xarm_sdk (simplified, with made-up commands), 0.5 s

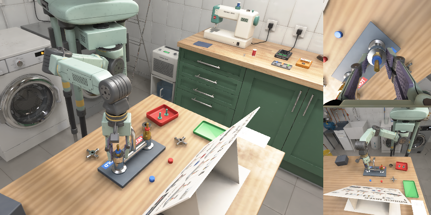R 748 -234 85, 1 -1 -100, -54 -84 1, 38. Base. Camera 1291 -498 681, -65 52 -56, 59 80 6
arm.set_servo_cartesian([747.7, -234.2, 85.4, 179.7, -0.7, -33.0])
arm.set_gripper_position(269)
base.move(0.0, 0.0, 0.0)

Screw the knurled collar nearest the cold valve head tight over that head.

arm.set_servo_cartesian([753.6, -231.3, 85.2, 180.5, -0.5, -98.5])
arm.set_gripper_position(235)
base.move(-0.1, -0.1, 0.0)
